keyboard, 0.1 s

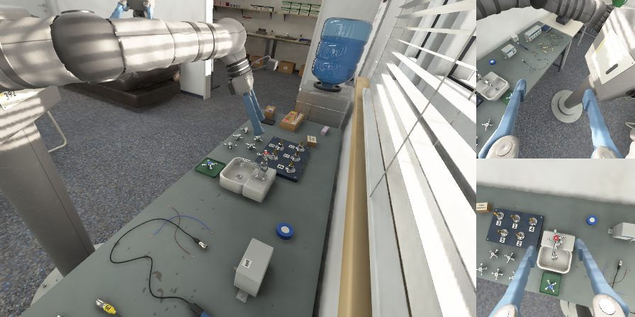R 96 288 625, 46 89 -5, -11 0 -99, 85. L -339 98 786, -2 66 -75, -100 1 3, 124. Camera 555, 6 57 82, 99 -10 0

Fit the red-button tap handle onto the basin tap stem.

esc
